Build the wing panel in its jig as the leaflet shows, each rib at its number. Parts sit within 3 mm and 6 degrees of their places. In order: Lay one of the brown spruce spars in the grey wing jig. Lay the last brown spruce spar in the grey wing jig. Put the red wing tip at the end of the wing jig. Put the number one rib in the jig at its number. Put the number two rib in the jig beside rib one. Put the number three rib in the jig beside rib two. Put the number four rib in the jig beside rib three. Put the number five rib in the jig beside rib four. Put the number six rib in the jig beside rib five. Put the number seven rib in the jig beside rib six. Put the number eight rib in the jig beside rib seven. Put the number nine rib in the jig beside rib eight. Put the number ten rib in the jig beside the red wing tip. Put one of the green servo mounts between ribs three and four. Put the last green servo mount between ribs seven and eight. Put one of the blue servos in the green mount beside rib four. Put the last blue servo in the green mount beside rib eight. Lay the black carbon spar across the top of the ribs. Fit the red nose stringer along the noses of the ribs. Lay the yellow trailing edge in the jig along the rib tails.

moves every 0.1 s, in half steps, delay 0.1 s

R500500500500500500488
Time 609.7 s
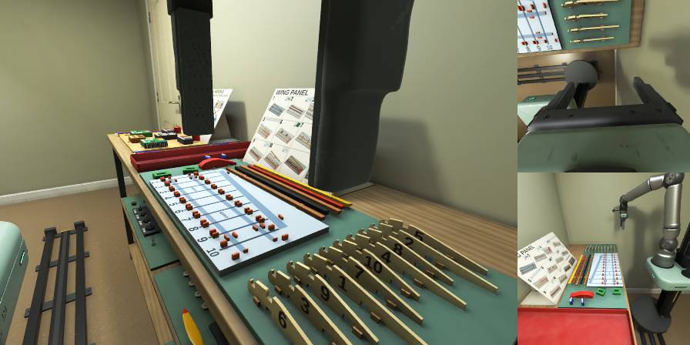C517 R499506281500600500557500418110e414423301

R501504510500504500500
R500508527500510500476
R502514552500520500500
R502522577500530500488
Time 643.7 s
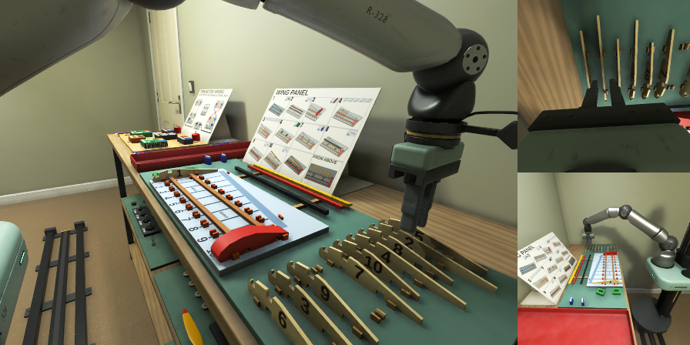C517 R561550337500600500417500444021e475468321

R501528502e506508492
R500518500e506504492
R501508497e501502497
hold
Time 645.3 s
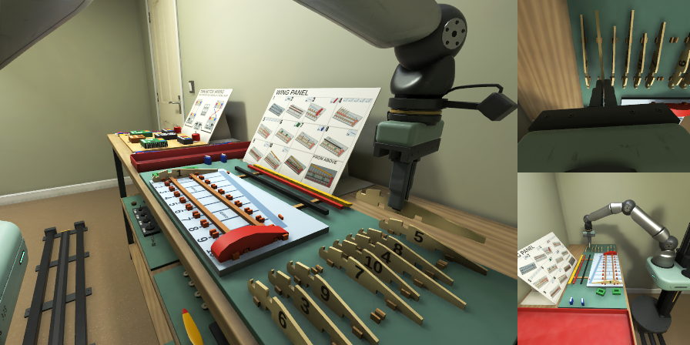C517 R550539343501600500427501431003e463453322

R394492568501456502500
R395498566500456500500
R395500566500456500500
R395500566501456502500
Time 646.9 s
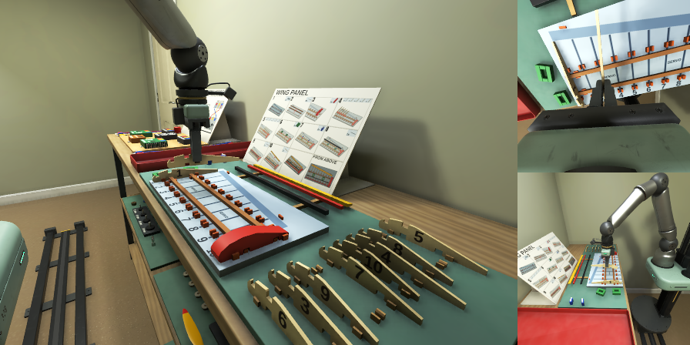C517 R460539400501600500547500412003e426431333

R458534526501482502500
R474536517500490500500
R491534505
R499522503
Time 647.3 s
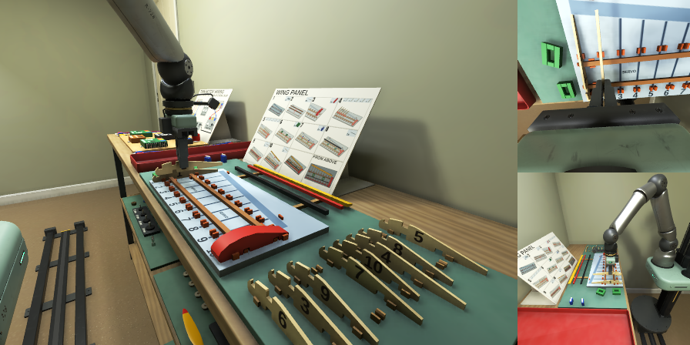C517 R452547405500600500556500417003e428433337

R500510500
hold
hold
hold
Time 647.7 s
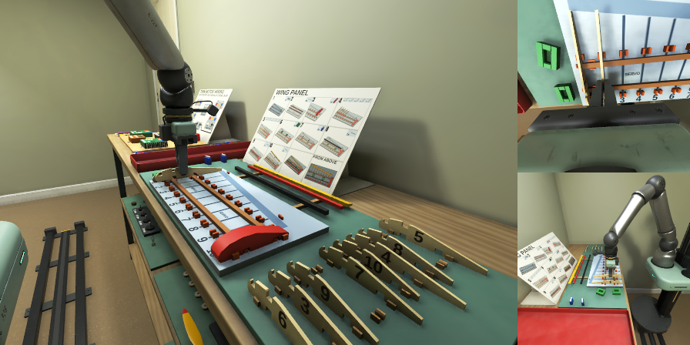C517 R452549405500600500556500417003e428434338

R502504499
R502508499
R500512500
R500512500
R500512500
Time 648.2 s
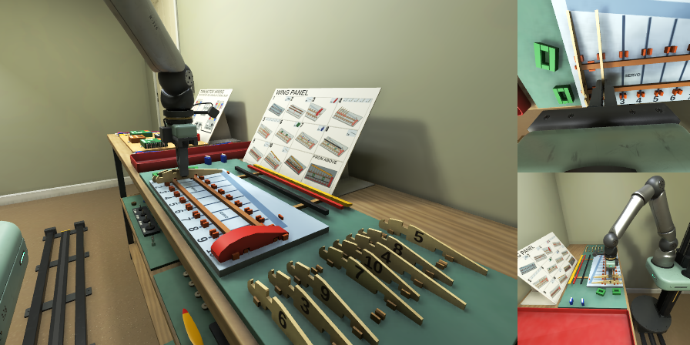C517 R452551405500600500556500417003e429435339

R500512500
R500508500
hold
hold
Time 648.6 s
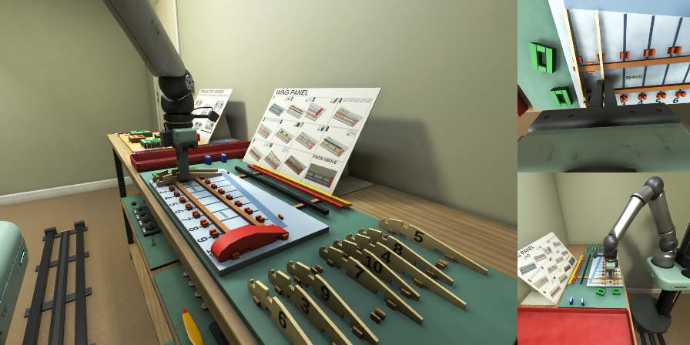C517 R452553405500600500556500417003e430435340

R500502500500500500515
hold
hold
hold
R500490500
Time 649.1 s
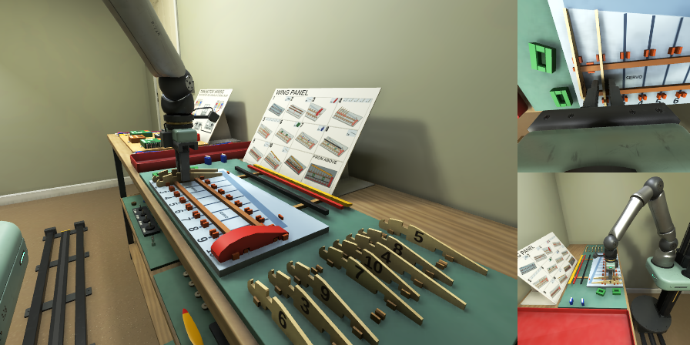C517 R452553405500600500556500417018e430435340

R500474500
R507454489500504500500
R518438471500512500500
R533442445500524500503
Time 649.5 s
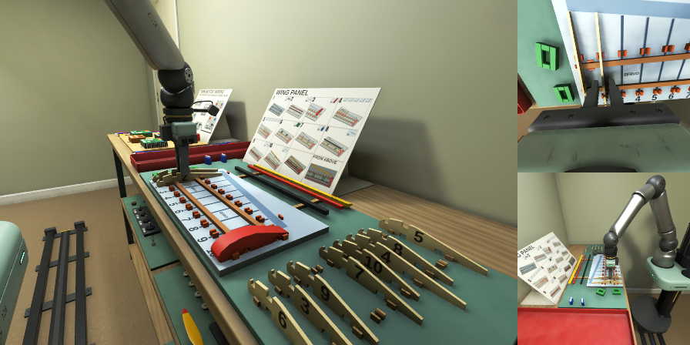C517 R454545403500600500554500416018e426431334

R550462421500536500500
R560480405500544500500
R562490400500546500500
R561496398498546501500
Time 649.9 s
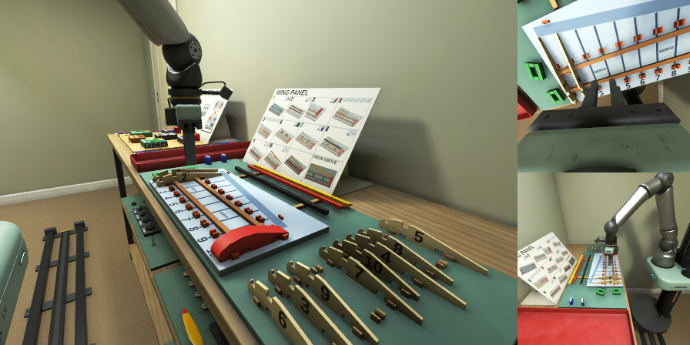C517 R465538385500600501527501404021e421427323

R563500397498546501500
R564500399500546500500
R561500398500546500500
R561500398500544500500
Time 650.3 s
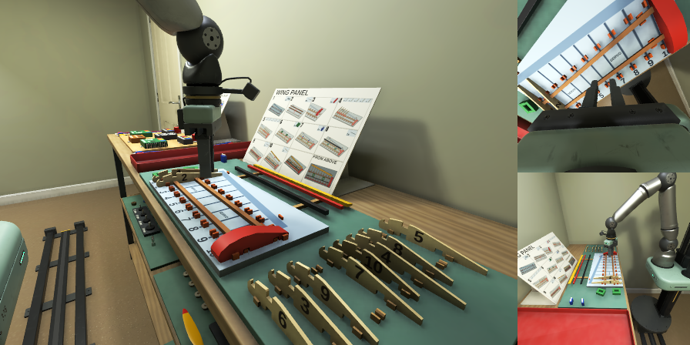C517 R479537362500600501491501400021e421426317

R562500400498544501500
R562500400498546501500
R562502400499546498500
R563502397499546498500
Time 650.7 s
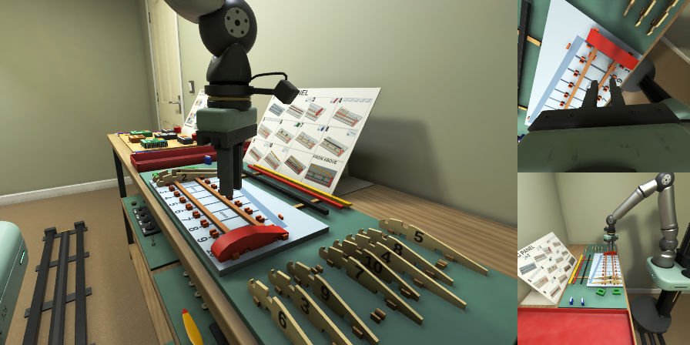C517 R493537339500600500457500410021e425426313

R564502399500546500500e537512478
R560506405500542500500e541514476
R552512414498538501500
R544520427498534501500
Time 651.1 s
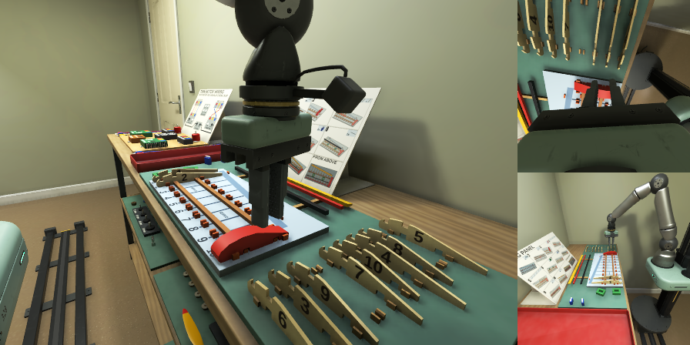C517 R507538317500600501430500429021e434429308

R537530440499528498500
R528534455499518498500
R514532479499510498500
R504524494
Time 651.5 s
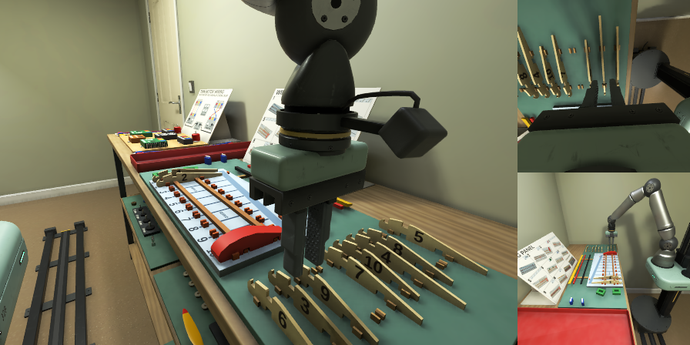C517 R514545305500600500418500443021e441433307

R500512500500500500500
R500506500
hold
hold
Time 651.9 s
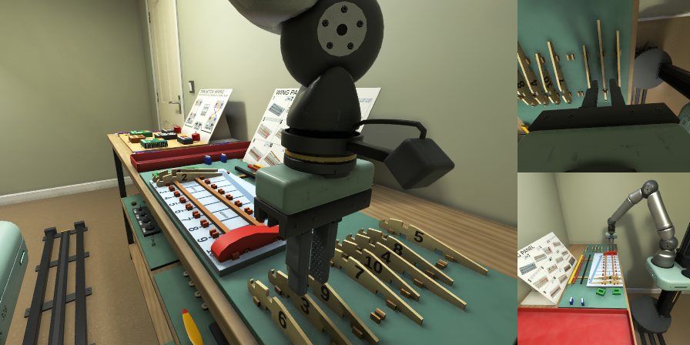C517 R514548305500600500417500444021e443434307

hold
R500514500
R500530500
R500534500
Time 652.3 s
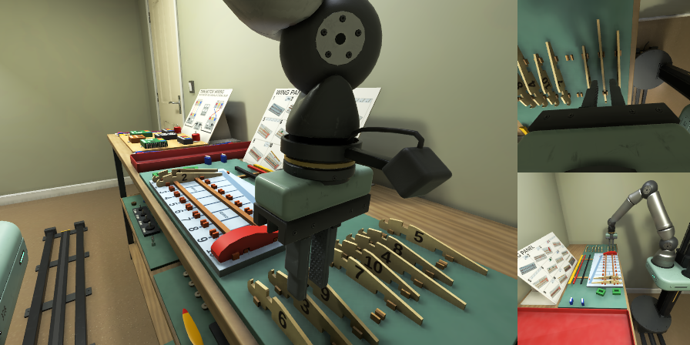C517 R514551305500600500417500444021e444435307

R500528500
R500518500
R500508500
hold
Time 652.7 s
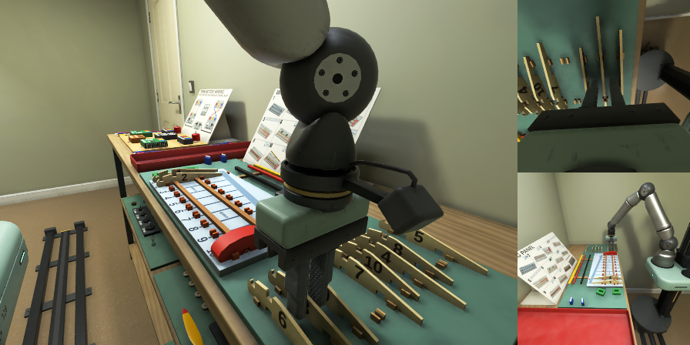C517 R514555305500600500417500444021e447436307

R500502500500500500479
hold
hold
hold
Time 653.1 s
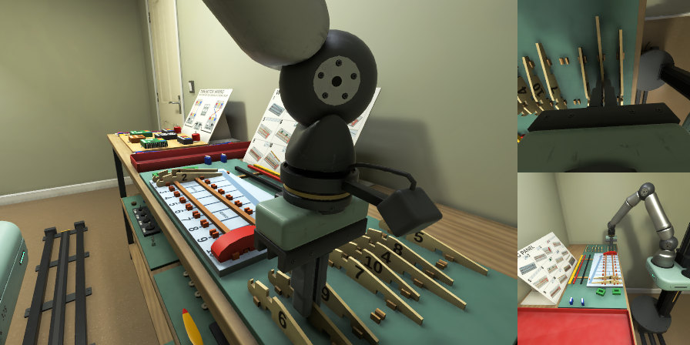C517 R514556305500600500417500444003e447437307

R501496502
R500480500
R498458501
R496432508500496500500
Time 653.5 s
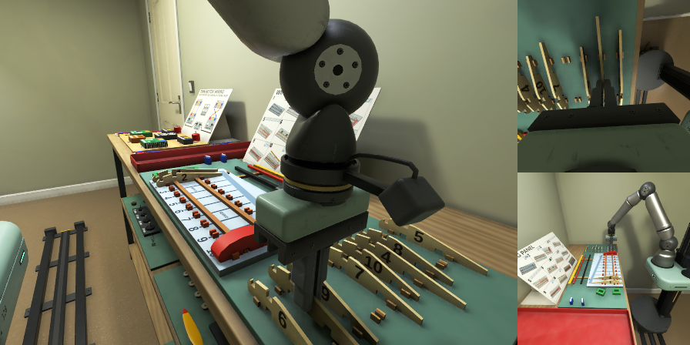C517 R514551305500600500417500444003e444435307

R490416520498490501500
R469428552498474501500
R446454587500458500500
R437476603500450500500
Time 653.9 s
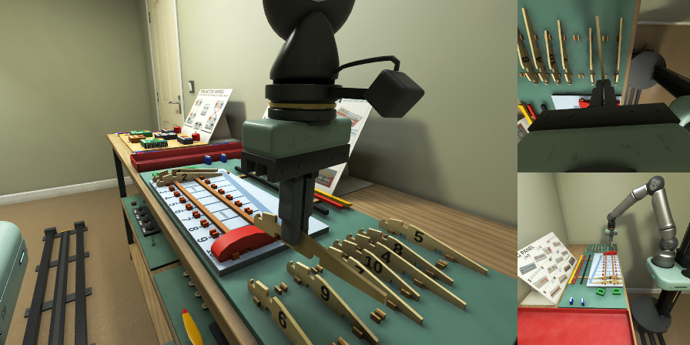C517 R507536317500600500430500429003e431428309

R435490605501448502500
R435498605501448502500
R435500605500448500500
R435500605500448500500
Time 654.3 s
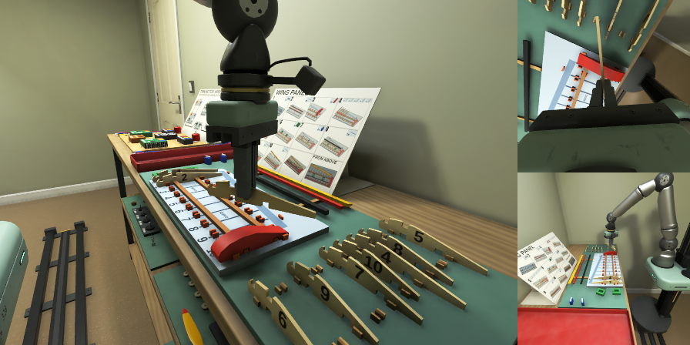C517 R493535340501600499464500407003e422426313

R436500607501448502500
R436500607501448502500
R433500606503448501500
R433500606503448501500
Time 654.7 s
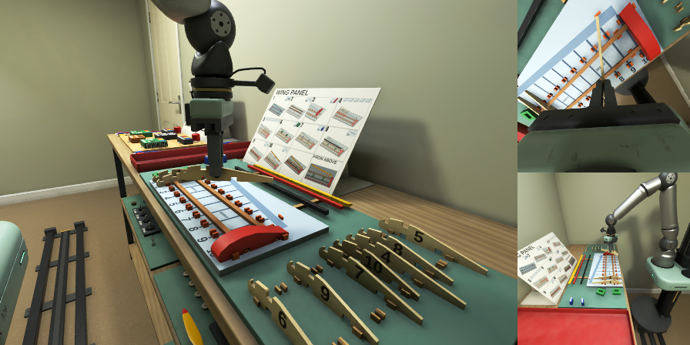C517 R478534364500600500504500400003e419425317

R435502605500448500500
R442506599500452500500e515510527
R447510589500456500500
R456516571503464501500
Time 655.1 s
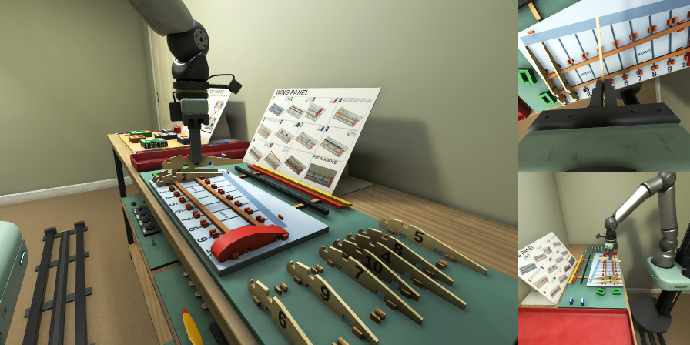C517 R465536386500600499541499409003e422427324

R464522558503472501500
R476534542500480500500
R482546529500486500500
R492544515
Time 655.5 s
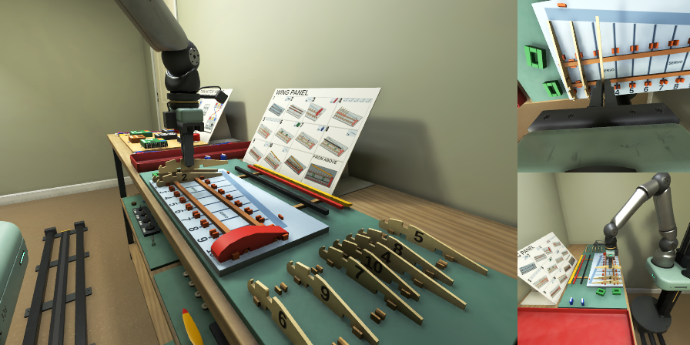C517 R458543396500600500556500417003e426431331

R499536503
R500522500
R500510500
hold
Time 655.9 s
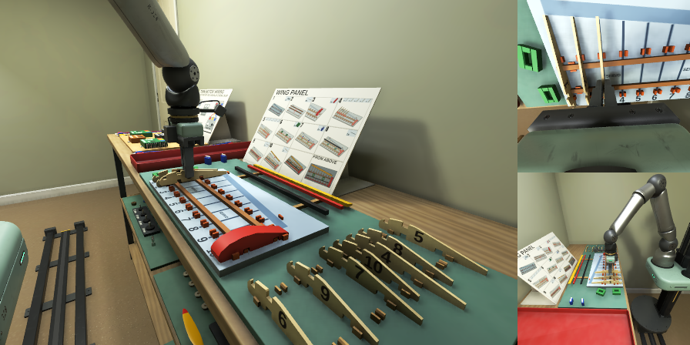C517 R458549396500600500556500417003e428432333

hold
hold
R500504500
R500508500
R500512500
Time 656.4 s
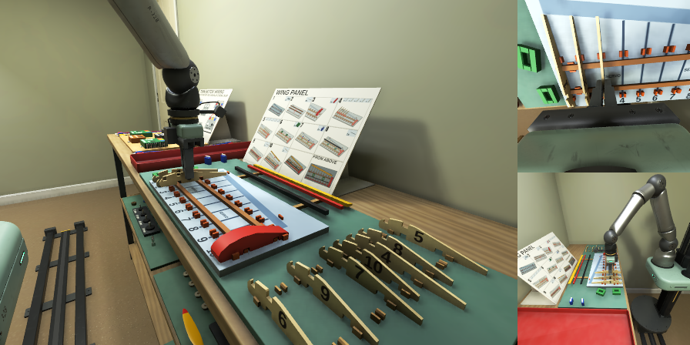C517 R458550396500600500556500417003e429433334

R500514500
R500514500
R500512500
hold
